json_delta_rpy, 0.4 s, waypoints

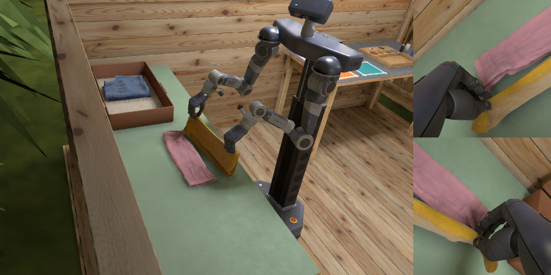R 477 -220 137, -1 0 -100, 100 3 -1, 2, tips 16 41 123, 22 58 126, 5 58 125, -12 52 122, -28 54 109. L 464 103 139, -1 0 -100, -100 2 1, 0, tips 15 -40 125, 21 -55 127, 1 -52 125, -13 -47 122, -28 -49 109. Base. Camera 1305 1208 1165, -44 -69 -58, -87 48 9

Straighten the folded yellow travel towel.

{"right": {"position": {"x": 24.0, "y": -2.8, "z": 14.0}, "rotation": {"roll": 0.2, "pitch": -0.3, "yaw": -2.4}, "grip": 0.00, "thumb": {"thumb_x": 5.4, "thumb_y": 40.5, "thumb_z": -26.0}, "index": {"index_x": -2.8, "index_y": -25.2, "index_z": -12.2}, "middle": {"middle_x": 0.4, "middle_y": -12.4, "middle_z": -5.7}, "ring": {"ring_x": 0.1, "ring_y": 0.4, "ring_z": -0.2}, "little": {"little_x": 0.1, "little_y": 0.8, "little_z": 0.0}}, "left": {"position": {"x": 31.8, "y": -1.7, "z": 15.5}, "rotation": {"roll": -0.1, "pitch": -0.4, "yaw": -0.5}, "thumb": {"thumb_x": 6.9, "thumb_y": -47.7, "thumb_z": -30.3}, "index": {"index_x": -2.8, "index_y": 30.9, "index_z": -15.7}, "middle": {"middle_x": 3.9, "middle_y": 13.0, "middle_z": -7.3}, "ring": {"ring_x": 0.0, "ring_y": 0.1, "ring_z": 0.0}, "little": {"little_x": 0.1, "little_y": -0.2, "little_z": 0.0}}, "base": {"forward": 0.1, "left": 0.0, "turn_left": 0.0}}
